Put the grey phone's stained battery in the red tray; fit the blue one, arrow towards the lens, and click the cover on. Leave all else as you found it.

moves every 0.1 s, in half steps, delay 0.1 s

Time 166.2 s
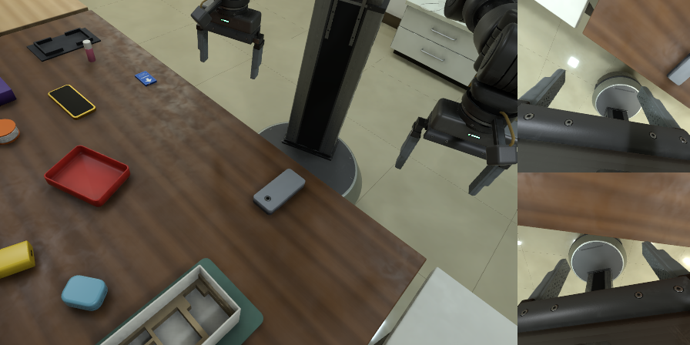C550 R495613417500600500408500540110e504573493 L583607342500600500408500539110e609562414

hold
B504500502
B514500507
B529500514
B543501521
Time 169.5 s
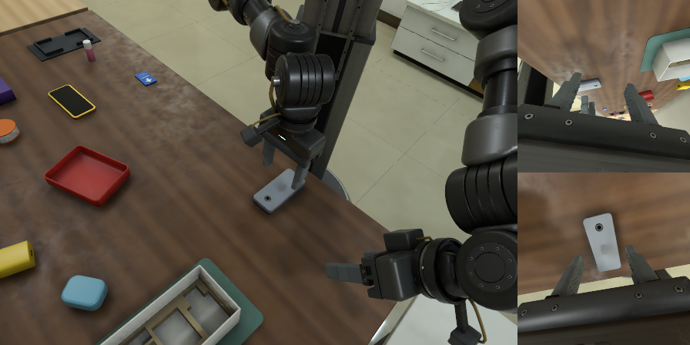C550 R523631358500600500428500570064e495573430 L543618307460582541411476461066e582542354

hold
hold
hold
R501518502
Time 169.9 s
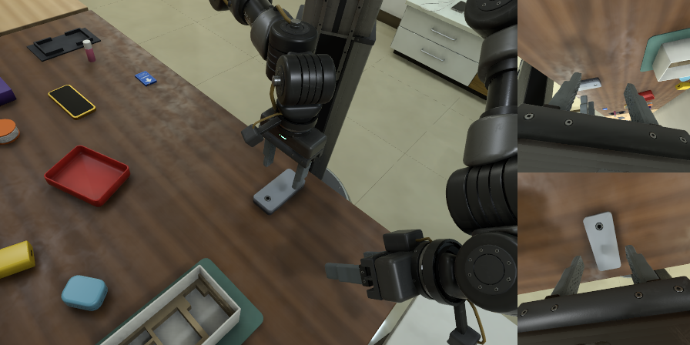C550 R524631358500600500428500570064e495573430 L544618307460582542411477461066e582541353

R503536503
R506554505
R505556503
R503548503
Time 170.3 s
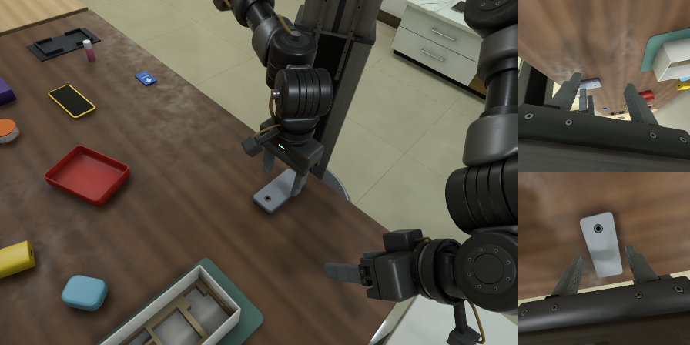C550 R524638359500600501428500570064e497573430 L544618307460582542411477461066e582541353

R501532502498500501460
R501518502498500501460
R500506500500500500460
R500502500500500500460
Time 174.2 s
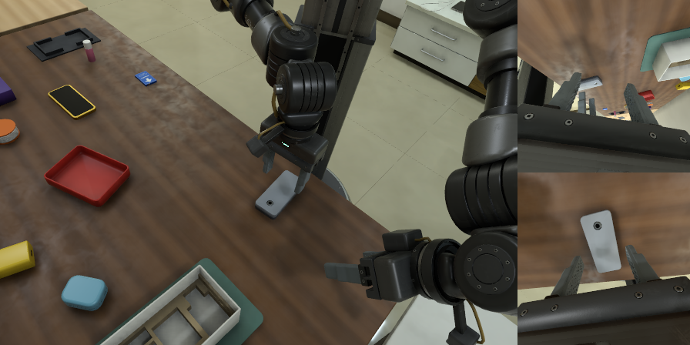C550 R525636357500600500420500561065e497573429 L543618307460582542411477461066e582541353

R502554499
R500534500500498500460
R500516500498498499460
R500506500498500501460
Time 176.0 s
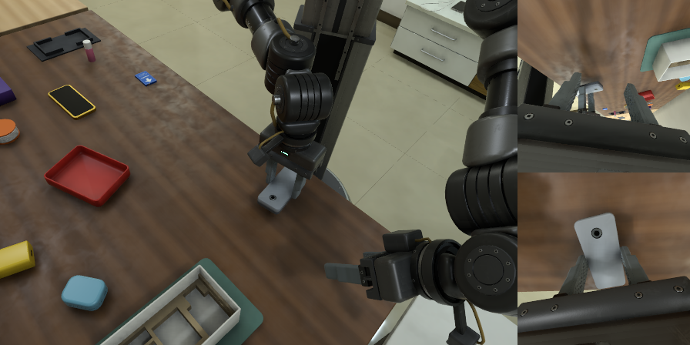C550 R525637356501600494416504555049e497573430 L544618307460581542411477461066e582541353

R526402440441434499500
R536420418433428506500
R544432403428428511500
R548442396426432518500
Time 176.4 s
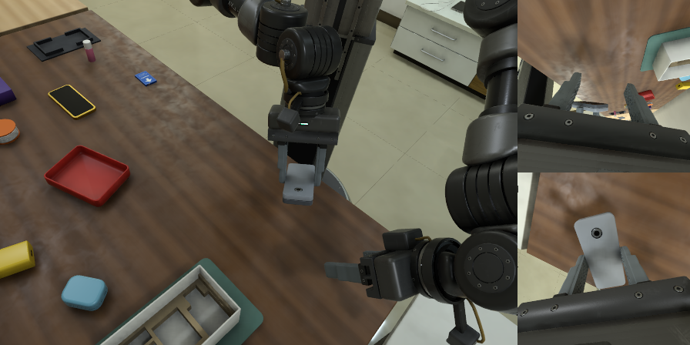C550 R530619343510590458402515509049e485573433 L543617307460582542411477461066e582541353

R548446396426436525500
R546456392428444530500
R543470389433454533500
R537492401451472523500
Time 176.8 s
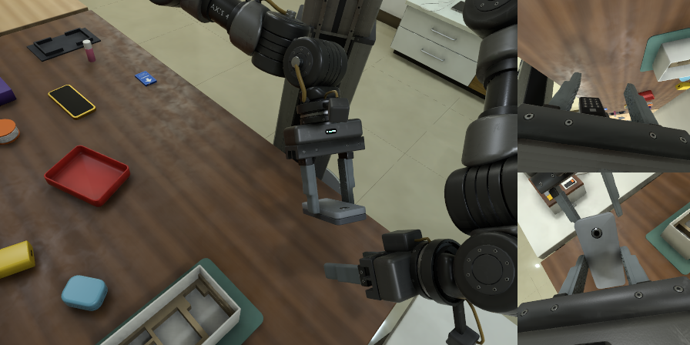C550 R540609320521561423408486464049e471566411 L543618307460582542411477461066e582541353

R527512423474486512500
R516520449491496505500
R505514469 L500500500500500500460
R502506485 L498498501500500500460
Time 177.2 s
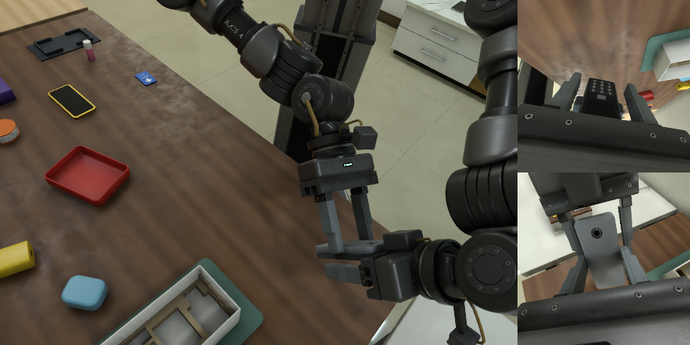C550 R544612309522553418411476460049e476564405 L544618307460582542411477461066e582541353

R500502494 L500498500500500500460
L501500502500500500460
L501500502500500500490
L501500502500500500490
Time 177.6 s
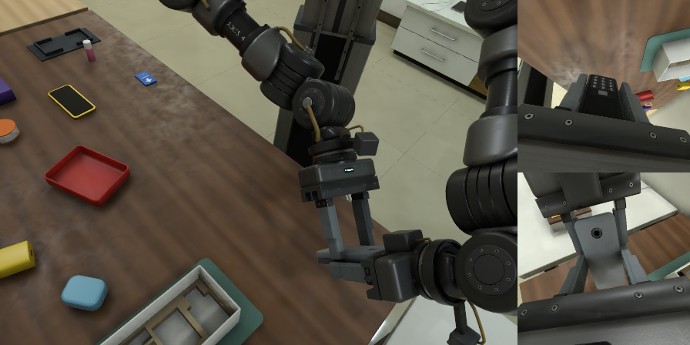C550 R545612308522553418411476460049e478563404 L544618306460582542411476461050e582541353

L499500502500500500490
hold
R499500498
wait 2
R498494507
R493486519
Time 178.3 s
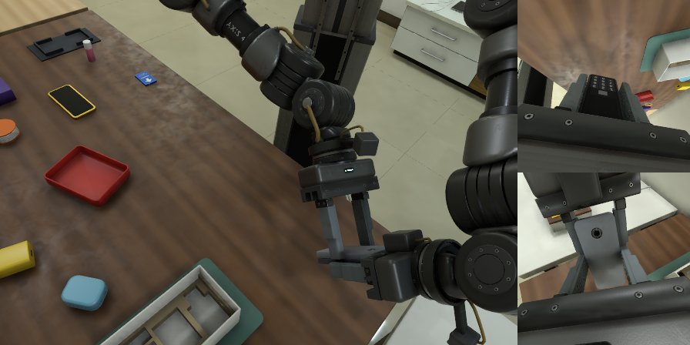C550 R544612308522553418411476460049e478564404 L543618307460581542411476461050e582541353

R492480530
R489478539499500498500 L502500499
R482496551506504494500
R472516565519512488500
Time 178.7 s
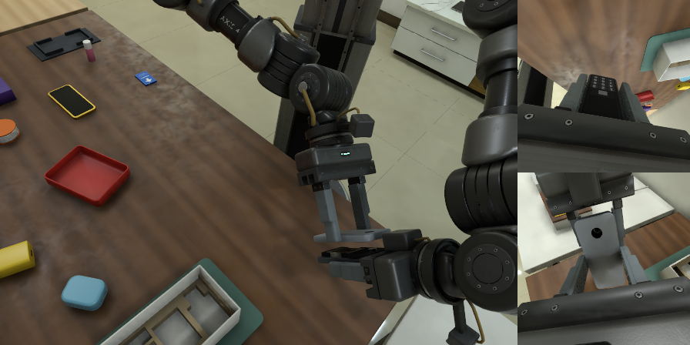C550 R542609315522554419411478461049e473565409 L543618307460582542411476461050e582541353

R464536586543528476500e477520561
R459544600565546466500e496526576
R457544605574560463500
R457546605576568468500
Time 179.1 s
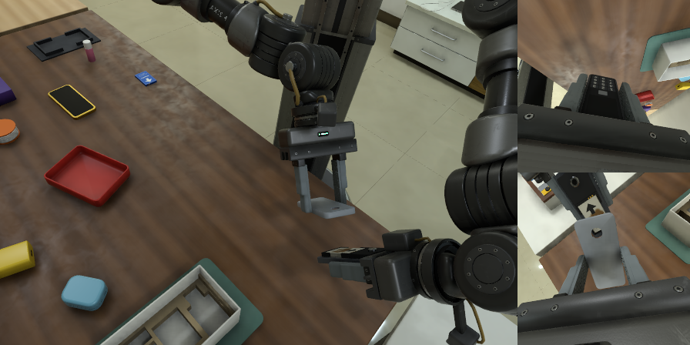C550 R535616334516577438402508484049e472570423 L543618307460582542411477461050e582541353

R458552601574572475500
R461564598573578484500
R465582586571582493500
R475594568566582499500
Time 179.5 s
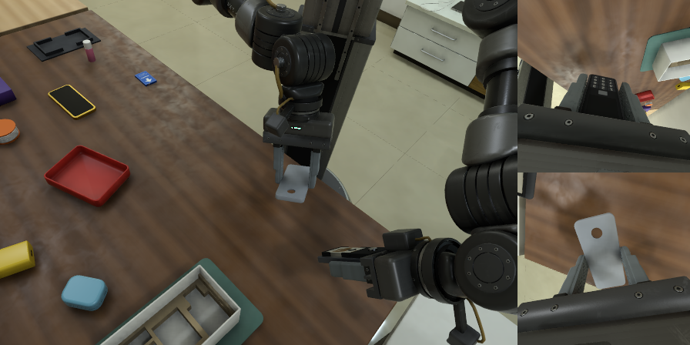C550 R528626351507595470408518534049e486574435 L544618307460582542411476461050e582541353

R484592545551562503500
R493580525531540505500
R497558511514518504500
R499536504504506501515
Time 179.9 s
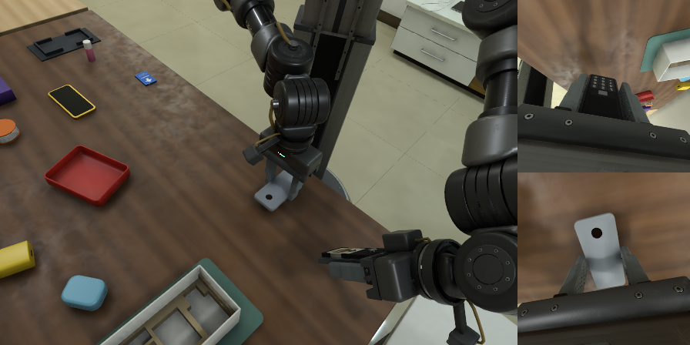C550 R525645359500600500428500569049e498573430 L543618307460582542411477461050e582541353

R500516500
R500506500
hold
hold
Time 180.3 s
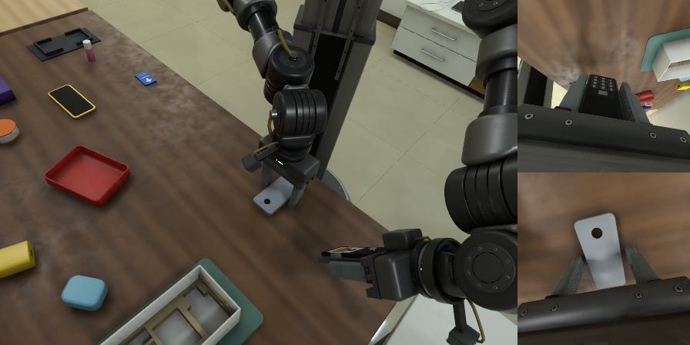C550 R525647359500600500428500569064e499572429 L543618307460582542411477461050e582541353

hold
R500500500
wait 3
R500482500
R501462498496496499482
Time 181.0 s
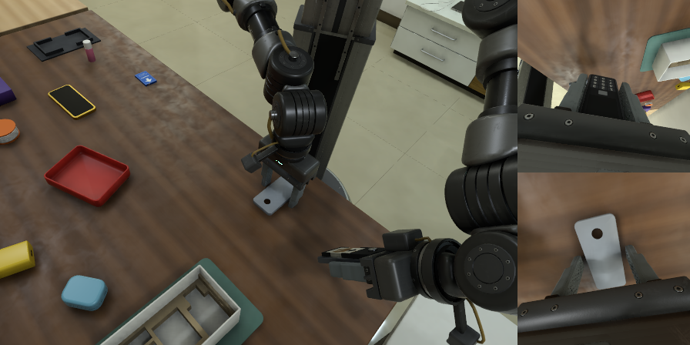C550 R525647359500600500428500569064e499572429 L543618307460582542411477461050e582541353

R505432490482478497500
R510414478465456496500
R518412457451436496500
R528424435440424502500
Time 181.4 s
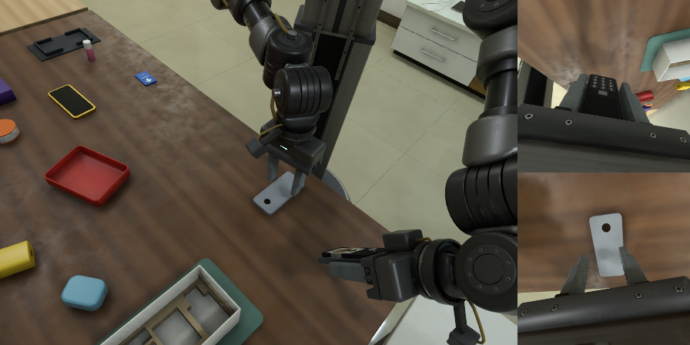C550 R526635356502599489419508558046e494574434 L544618307460582542411476461050e582541353

R537442416434422510500
R540454406430424517500
R541460400428428524500
R537460401428434530500
